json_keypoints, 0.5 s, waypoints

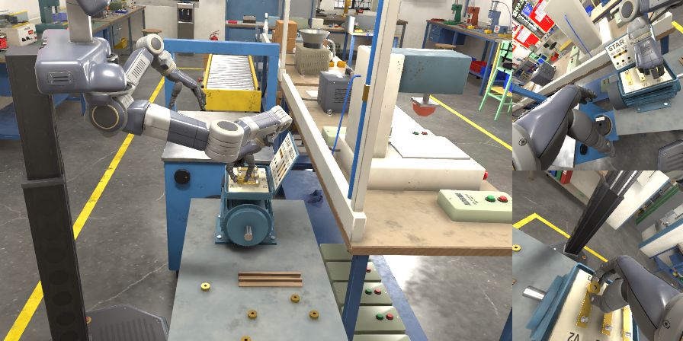R 480 -126 993, 0 -1 -100, -91 41 -1, 17, tips 13 30 124, 24 63 125, 6 61 124, -10 40 61, -21 40 55. L 352 89 1182, 0 0 -100, -100 0 0, 96, tips 15 12 123, 21 -106 124, 4 -106 125, -13 -107 122, -28 -104 102. Base. Camera 10 -1350 1631, 36 83 -42, 93 -37 5
{"right": {"points": [479.8, -125.3, 1112.8, 497.1, -133.8, 992.9, 463.1, -118.6, 992.7], "thumb": [13.5, 29.7, 123.9], "index": [24.5, 63.1, 125.3], "middle": [6.0, 60.7, 123.6], "ring": [-9.6, 39.9, 61.3], "little": [-20.7, 39.5, 55.3]}, "left": {"points": [351.9, 88.7, 1301.8, 293.6, 88.8, 1181.9, 409.6, 88.8, 1181.6], "thumb": [15.0, 12.0, 123.1], "index": [21.1, -105.6, 124.2], "middle": [4.0, -106.2, 125.3], "ring": [-12.6, -106.9, 121.5], "little": [-28.2, -104.4, 102.2]}, "base": [0.0, 0.0, 0.000]}

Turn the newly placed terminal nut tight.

{"right": {"points": [479.5, -126.9, 1112.1, 478.9, -139.8, 992.3, 478.7, -116.9, 992.0], "thumb": [17.7, 36.4, 122.5], "index": [23.1, 58.2, 124.1], "middle": [6.0, 59.4, 123.9], "ring": [-9.6, 40.4, 58.0], "little": [-21.1, 40.6, 51.7]}, "left": {"points": [351.4, 87.3, 1301.9, 293.2, 87.4, 1182.0, 409.2, 87.5, 1181.8]}, "base": [-0.1, -0.1, -0.001]}
